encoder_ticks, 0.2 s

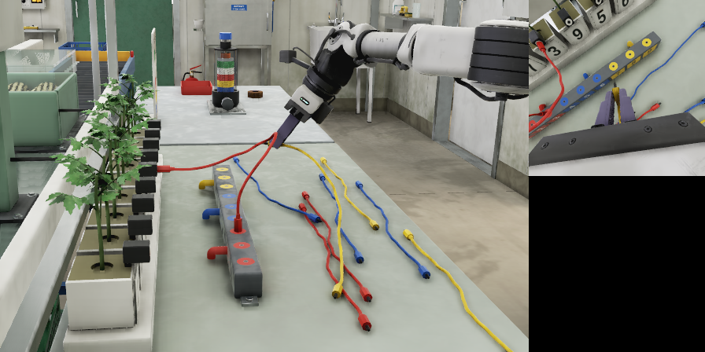R joints -28 98 90 119 113 67 -60, 702 -300 142, 45 -35 -82, -61 -79 0, 11. Torso joints 673. Base. Camera 1168 811 432, -35 -89 -29, -93 36 2
1725,3159,3067,3404,3333,2810,1365,11,673,0,0,2048

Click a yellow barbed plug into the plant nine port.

1835,3165,3086,3254,3359,2877,1248,0,673,0,0,2048
